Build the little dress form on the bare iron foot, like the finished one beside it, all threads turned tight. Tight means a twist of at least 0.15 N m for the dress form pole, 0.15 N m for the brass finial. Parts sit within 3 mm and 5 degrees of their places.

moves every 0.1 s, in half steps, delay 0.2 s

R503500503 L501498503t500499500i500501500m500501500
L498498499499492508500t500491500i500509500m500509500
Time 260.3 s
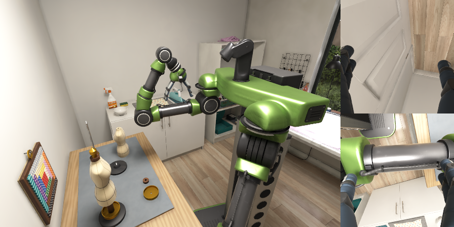C526 R509580467500600500402500478126t500425646i512574647m488574647e459603458 L489691229475588459593533514126t500575645i512426647m488426647e536663315

L492502497497478520500t500491502i500503501m500503501
L489502496495462534500t500483504i500513503m500513503
L485504495495450545500t500497499i500504499m500504499
L480498495496442549500i500502499m500502499
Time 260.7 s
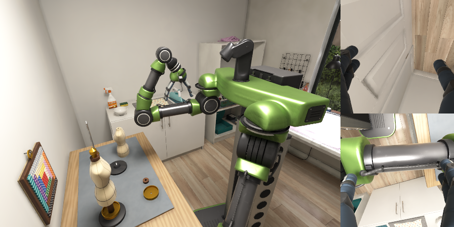C526 R509580467500600500402500478126t500425646i512574647m488574647e459603458 L488691229472586457590539520119t500567647i512431647m488431647e537663315

L480492497497440552500t500503497i500499498m500499498
L479478499500438551500t500497500i500502500m500502500
L478468503502438549500t500480502i500516502m500516502
L477454507505436548500t500499500i500502500m500502500
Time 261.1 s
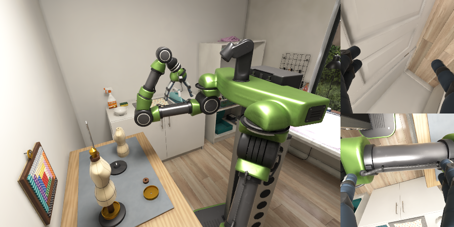C526 R509580467500600500402500478126t500425646i512574647m488574647e459603458 L485691227466576444565562544112t500564646i512436647m488436647e539666317

L477444511507436549500t500491501i500507501m500507501
L478434516511436548500t500510498i500494498m500494498
L478426520513436547500
L477418524517436544500i500495499m500495499
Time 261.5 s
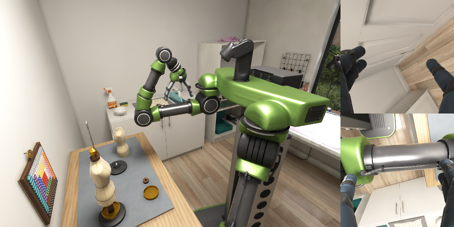C526 R509580467500600500402500478126t500425646i512574647m488574647e459603458 L481684228468568434525573563095t500555647i512443648m488443648e540667318

L477412530519436543500
L479406537523436544500
L481400542525438544500
L482394547527438543500
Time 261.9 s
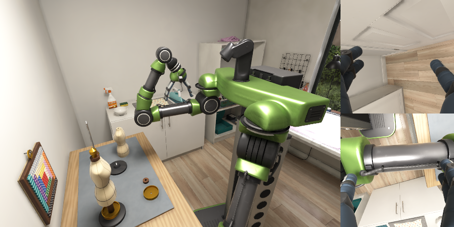C526 R509580467500600500402500478126t500425646i512574647m488574647e459603458 L476669232478568430476566571107t500563645i512438647m488438647e537665317

L482390551530440542500
L483386556533440541500
L484384558536442542500
L487382561538444543500
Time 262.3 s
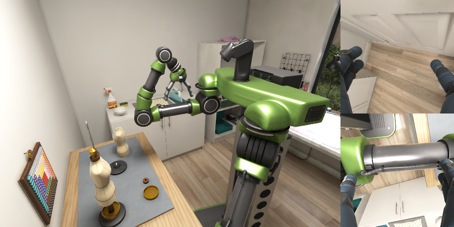C526 R509580467500600500402500478126t500425646i512574647m488574647e459603458 L473651240484574435438544565107t500563645i512438647m488438647e533660314

L488380566540444543500
L489378568543446542500
L489376568545448543500
L489376568546452543500
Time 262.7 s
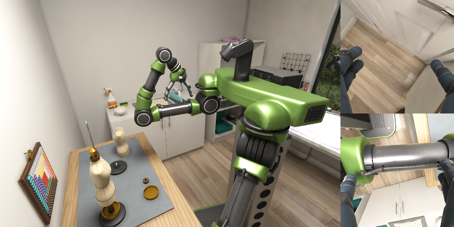C526 R509580467500600500402500478126t500425646i512574647m488574647e459603458 L471634249485583446415517550107t500563645i512438647m488438647e529655311

L490378566546454543500
L493392559541460540500
L496414547534468531500
L497444533523478520500
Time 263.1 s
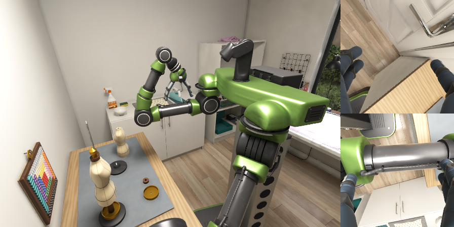C526 R509580467500600500402500478126t500425646i512574647m488574647e459603458 L469614260476590463404484524107t500563645i512438647m488438647e524645306

L500468519
hold
hold
hold
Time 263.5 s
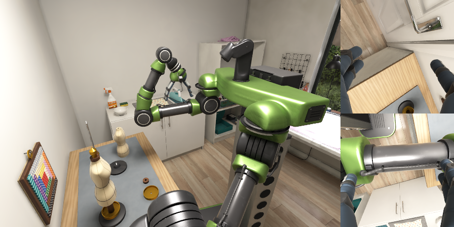C526 R509580467500600500402500478126t500425646i512574647m488574647e459603458 L468605266469591471405471509107t500563645i512438647m488438647e522639304

hold
hold
hold
L503498503
hold
hold
L503496503
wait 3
B500498500
B498492500
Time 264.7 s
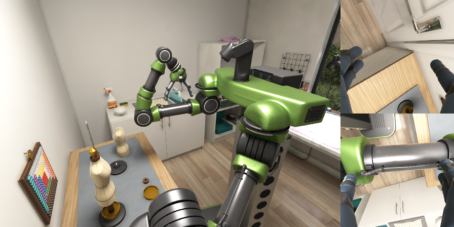C526 R509580467500600500402500478126t500425646i512574647m488574647e459603458 L468604266469591471405471509107t500563645i512438647m488438647e522639303

R501500504 B496484500
B495475500
B493467500
B492460500
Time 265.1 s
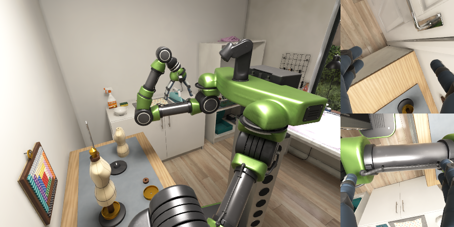C526 R509580471500600500402500478126t500425646i512574647m488574647e459603462 L468605269469591472405471509107t500563645i512438647m488438647e522639307

B490453500
B489447500
B488442501
B487438500
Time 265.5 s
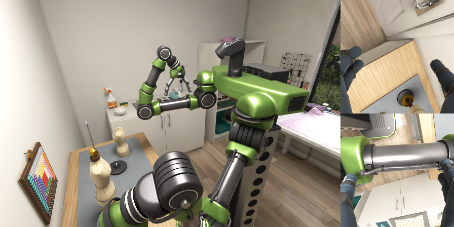C526 R508580490500600500402500478126t500425646i512574647m488574647e458603479 L468605289469591471405471509107t500563645i512438647m488438647e521639324

B486435500
B486432500
B486430501
B485429500
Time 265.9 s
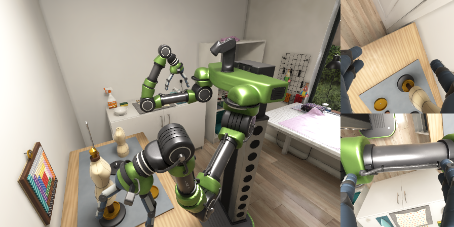C526 R508580518500600500402500478126t500425646i512574647m488574647e458603505 L468604316469591471405471509107t500563645i512438647m488438647e521639350

B485429500
B485430500
B486433500
B487436500
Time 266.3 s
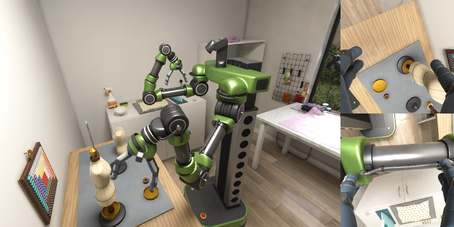C526 R508580549500600500402500478126t500425646i512574647m488574647e458603535 L467604347469591471405471509107t500563645i512438647m488438647e521639381

B488440500
B488445500
B489452500
B491458500
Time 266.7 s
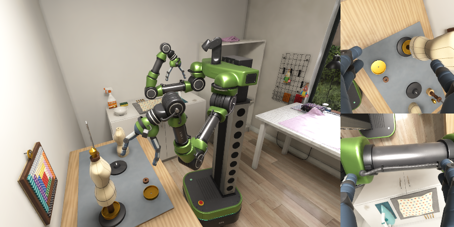C526 R507580576500600500402500478126t500425646i512574647m488574647e457603563 L467604375470591471405471509107t500563645i512438647m488438647e521639409

B493464500
B494472500
B496480501
B498488500
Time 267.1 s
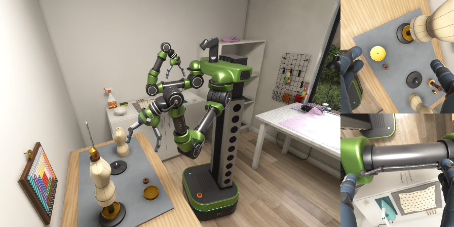C526 R507580596500600500402500478126t500425646i512574647m488574647e457603585 L467604394470591471405471509107t500563645i512438647m488438647e521639431

hold
hold
hold
hold
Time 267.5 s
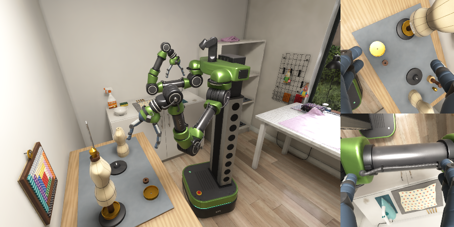C526 R507580599500600500402500478126t500425646i512574647m488574647e457603589 L467604397470591471405471509107t500563645i512438647m488438647e520639434

hold
hold
hold
hold
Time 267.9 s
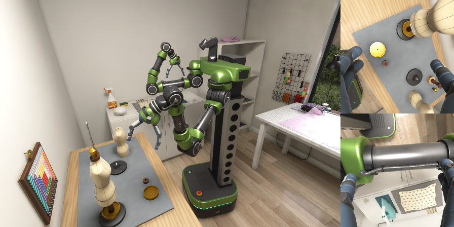C526 R507580598500600500402500478126t500425646i512574647m488574647e457603588 L467604396469591471405471509107t500563645i512438647m488438647e521639434

hold
L501518503503498499500
L501542503506498496500
L499578502510496491500
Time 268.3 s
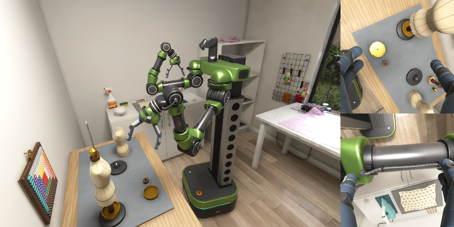C526 R507580598500600500402500478126t500425646i512574647m488574647e457603588 L467605396470591471405471509107t500563645i512438647m488438647e521640434

L497606501513494486500
L497626501517494482500
L497636501518492483500
L497638501518492483500
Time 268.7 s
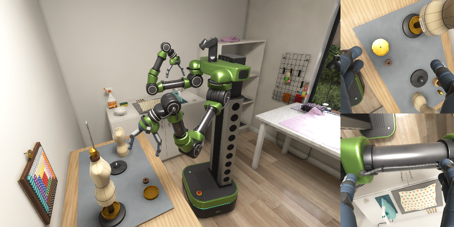C526 R507580598500600500402500478126t500425646i512574647m488574647e457603588 L467618396475594476403476505107t500563645i512438647m488438647e522645437

L497640501518492483500
L497640503518492483500
L497640503519494481500
L497638501518494483500
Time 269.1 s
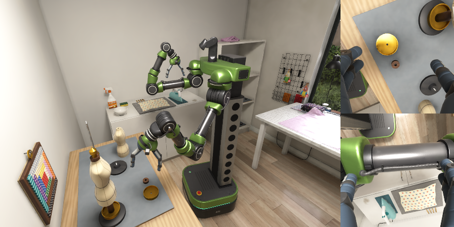C526 R507580598500600500402500478126t500425646i512574647m488574647e457603588 L466641396486598486401486498107t500563645i512438647m488438647e526656444

L497630501518494483500
L499608502515494488500
L499580502510494491500
L501544503
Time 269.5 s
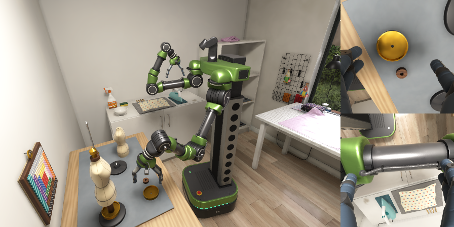C526 R507580598500600500402500478126t500425646i512574647m488574647e457603588 L465667396497600498400497493107t500563645i512438647m488438647e531663450

hold
L502504501501500498500
hold
L502498501
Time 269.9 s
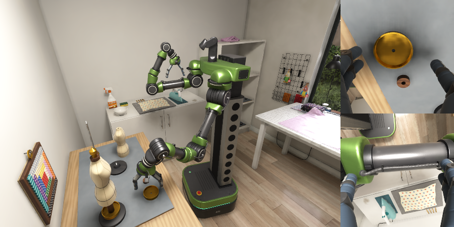C526 R507580598500600500402500478126t500425646i512574647m488574647e457603588 L465673397500600500400500492107t500563645i512438647m488438647e532665451

hold
L505502504t500495500i500504500m500504500
L509514505
L511528506t500495500i500504500m500504500
L511540506t500495500i500504500m500504500
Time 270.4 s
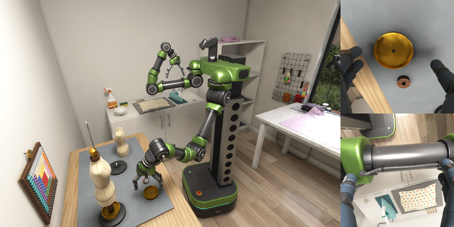C526 R507580598500600500402500478126t500425646i512574647m488574647e457603588 L466673397500600500400500492104t500561645i512440647m488440647e532665452

L509544505t500494500i500505500m500505500
L505542504
L504530501t500494500i500505500m500505500
Lt500494500i500505500m500505500
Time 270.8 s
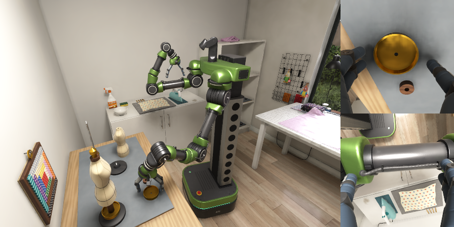C526 R507580598500600500402500478126t500425646i512574647m488574647e457603588 L467679397500600500400500492094t500555645i512444647m488444647e534667454

Lt500494500i500505500m500505500
L501498503499502502500t500494500i500505500m500505500
L501498503t500495500i500505500m500505500
Lt500499500i500505500m500505500
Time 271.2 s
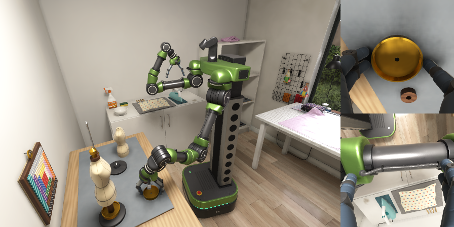C526 R507580598500600500402500478126t500425646i512574647m488574647e457603588 L467683397500600500400500492082t500549645i512449647m488449647e535669455

L501498503500498500500t500501500i500505500m500505500
Lt500497500i500501500m500501500
Lt500490500i500504500m500504500
Lt500484499i500507500m500507500
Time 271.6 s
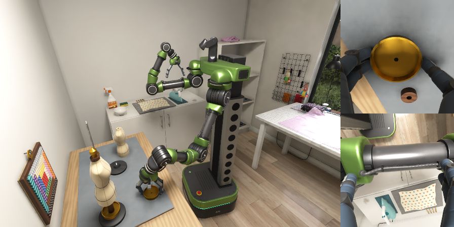C526 R507580598500600500402500478126t500425646i512574647m488574647e457603588 L467683397500600500400500492076t500547645i512454647m488454647e535669455

Lt500484499i500510500m500510500
Lt500485498i500512499m500511499
L502494501m500512499
L502480501
L499460504500502500500
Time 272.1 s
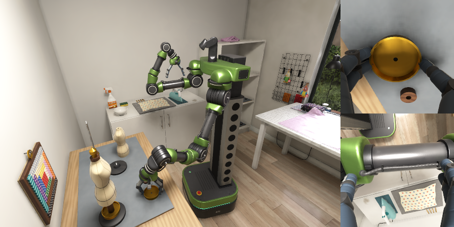C526 R507580598500600500402500478126t500425646i512574647m488574647e457603588 L467683397500600500400500492072t500543645i512453647m488454647e535669455

L483438513500508500500
L461426529500518500500
L433430547500528500500
L410440564500534500500
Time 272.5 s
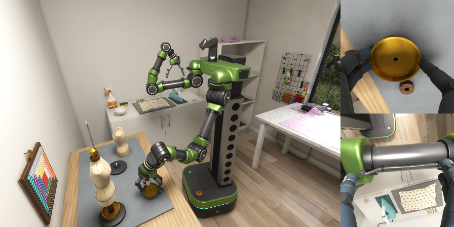C526 R507580598500600500402500478126t500425646i512574647m488574647e457603588 L466677398500600500400500494072t500543645i512454646m488454647e534667453

L397456577500534500500
L393468584500528500500
L395478591499520502500
L396484593499514502500
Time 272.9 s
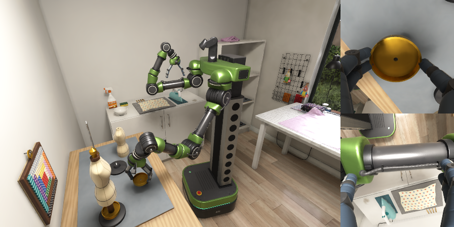C526 R507580598500600500402500478126t500425646i512574647m488574647e457603588 L449667410501600500401501514072t500543645i512454646m488454647e521659454

L396488593499512502500
L396490593500510500500
L396490593502512501500
L398492594501516503500
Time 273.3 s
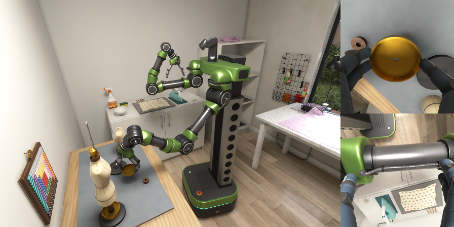C526 R507580598500600500402500478126t500425646i512574647m488574647e457603588 L431665425500600500402500522072t500543645i512454646m488454647e511654460

L402498593499526502500
L413508587499534502500
L437518565499530502500
L463526540499520502500
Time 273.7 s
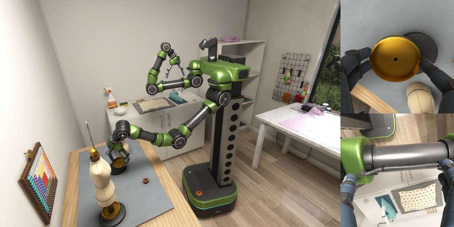C526 R507580598500600500402500478126t500425646i512574647m488574647e457603588 L416665438500600500405500532072t500543645i512454646m488454647e504649464

L485522520
L496512507
hold
hold
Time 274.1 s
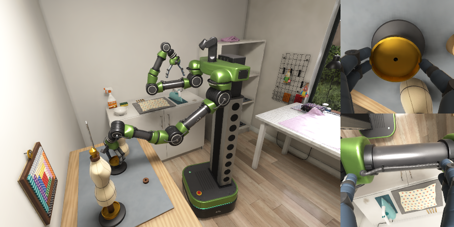C526 R507580598500600500402500478126t500425646i512574647m488574647e457603588 L409669445500600500409500542072t500543645i512454646m488454647e500645468

hold
L501500503
L499504502
L499506504
L499506504
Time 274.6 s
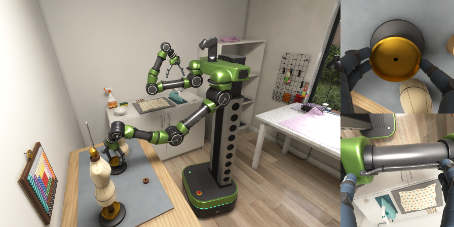C526 R507580598500600500402500478126t500425646i512574647m488574647e457603588 L409670445500600500409500542072t500543645i512454646m488454647e500645468

L499506502
L501506503
L502508501
L502510501
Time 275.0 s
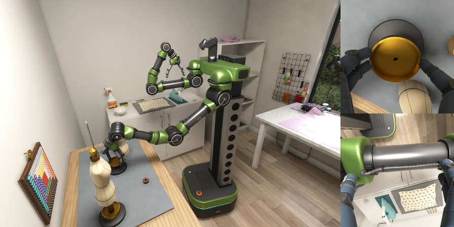C526 R507580598500600500402500478126t500425646i512574647m488574647e457603588 L408671445500600500409500542072t500543645i512454646m488454647e500645468

L502514501
L502518501
L502518501
L504518501
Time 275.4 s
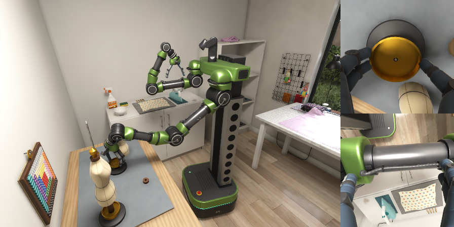C526 R507580598500600500402500478126t500425646i512574647m488574647e457603588 L408674445500600500409500542072t500543645i512454646m488454647e501646468

hold
hold
hold
L502502501t500493500i500506500m500506500
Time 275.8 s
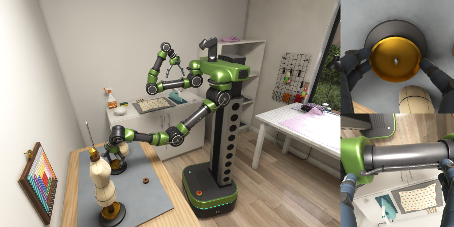C526 R507580598500600500402500478126t500425646i512574647m488574647e457603588 L408676445500600500409500542072t500543645i512454646m488454646e501647469

Lt500499500i500500501m500500501
Lt500502500i500498500m500498500
Lt500503500i500497500m500497500
Lt500504500i500497500m500497500
Lt500507500i500495500m500495500
Li500498500m500498500
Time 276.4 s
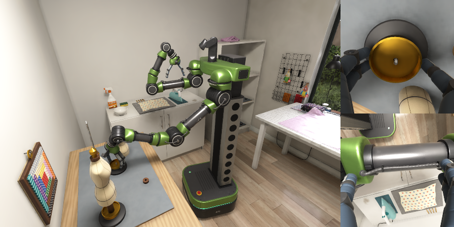C526 R507580598500600500402500478126t500425646i512574647m488574647e457603588 L408677445500600500409500542077t500546645i512451647m488452647e501647469

hold
hold
hold
L502486501500502500500
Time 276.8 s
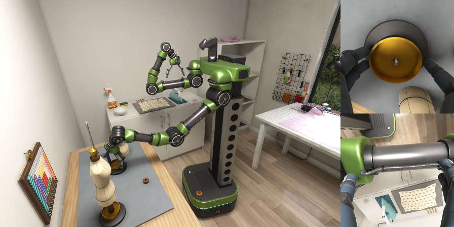C526 R507580598500600500402500478126t500425646i512574647m488574647e457603588 L408677445500600500409500542086t500552645i512449647m488449647e501647469

L499468502499504502500
L497452501492514510500
L491450501484530522500
L491460501481534525500
L493476502487526519500
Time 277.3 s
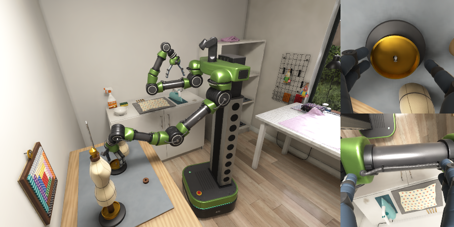C526 R507580598500600500402500478126t500425646i512574647m488574647e457603588 L408673445498600499411499545086t500552645i512449647m488449647e501646468

hold
hold
hold
hold
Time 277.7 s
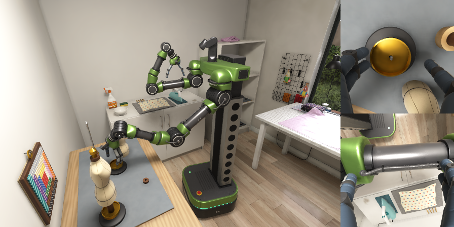C526 R507580598500600500402500478126t500425646i512574647m488574647e457603588 L406668445486599492419493558086t500552645i512449647m488449647e502648469

L496494501489518513500t500495500i500504500m500504500
L489490501480536527500t500487500i500512500m500512500
L486488497472550539500i500512500m500512500
L485486495469554547500t500487500i500512500m500512500
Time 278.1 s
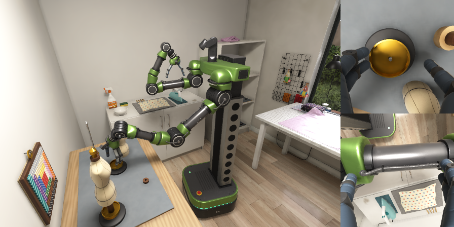C526 R507580598500600500402500478126t500425646i512574647m488574647e457603588 L405667445479597489425492565079t500548645i512452647m488452647e503650469

L486486493470554551500t500498500i500506500m500506500
L486486491471552554500t500491499i500507499m500507499
L487488494473550554500t500497500i500503500m500503500
L486492497475550555500t500498500m500501500
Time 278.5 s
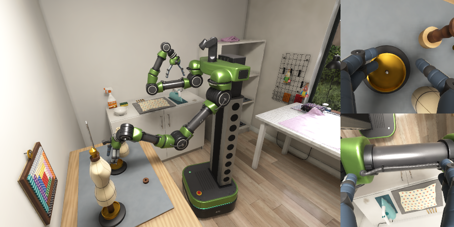C526 R507580598500600500402500478126t500425646i512574647m488574647e457603588 L402665444453587484448488584058t500538645i512463647m488463647e508656470

L484496505477550555500t500486497i500512498m500512498
L481500512479552554500t500499500i500503500m500503500
L477504524481552555500t500490498i500508499m500508499
L474508531484552552500t500506502i500497501m500497501
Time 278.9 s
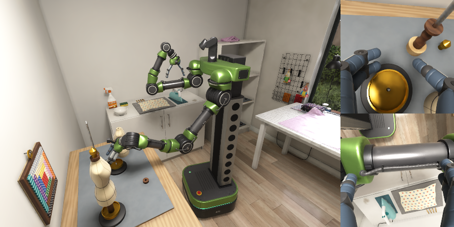C526 R507580598500600500402500478126t500425646i512574647m488574647e457603588 L398664444425566490478490597043t500529644i512470646m488470646e515662468

L475508536488548549500
L478506533490540541500
L486504523493526527500
L494500513495514513500
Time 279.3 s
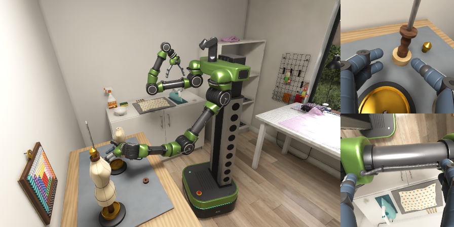C526 R507580598500600500402500478126t500425646i512574647m488574647e457603588 L393665450409539512512497599046t500533646i512469646m488469646e516662466

L500498506
hold
hold
hold
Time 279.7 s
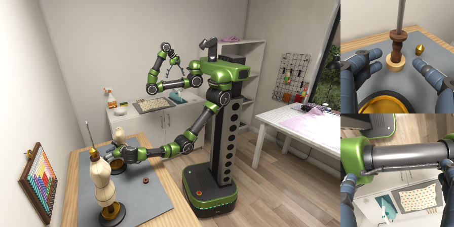C526 R507580598500600500402500478126t500425646i512574647m488574647e457603588 L392665452407534517518500598048t500533646i512469646m488469646e516661466

L484506505t500495500i500505500m500505500
L466512507
L447520512t500495500
L439522513t500495500i500505500m500505500
L440522513t500494500i500504500m500505500
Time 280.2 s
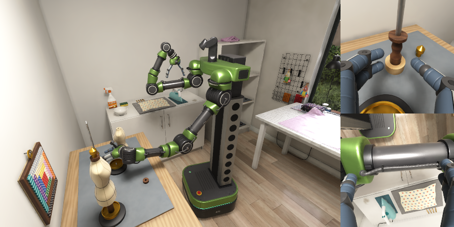C526 R507580598500600500402500478126t500425646i512574647m488574647e457603588 L387667452408534517518500598039t500529646i512473646m488473646e512658466

L447518512i500504500
L466512507500500500500t500494500i500504500m500505500
L484504505500502500500t500494500i500504500m500504500
Lt500494500i500504500m500504500
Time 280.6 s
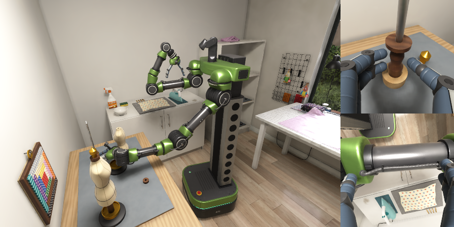C526 R507580598500600500402500478126t500425646i512574647m488574647e457603588 L379671454408534517518500598030t500524646i512477646m488477646e506652465

L501498503500500500500t500494500i500504500m500504500
L504496501500498500500t500494500i500504500m500504500
Lt500499500i500504500m500500501
Lt500498499i500501500m500501500
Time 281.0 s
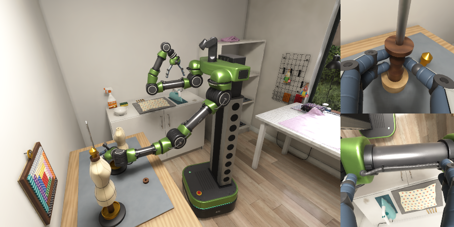C526 R507580598500600500402500478126t500425646i512574647m488574647e457603588 L377671454408534517518500598019t500517646i512481647m488481647e504648465

L502498501t500491496i500506498m500507498
Lt500484493i500511496m500513495
Lt500480491i500515494m500516494
Lt500482492
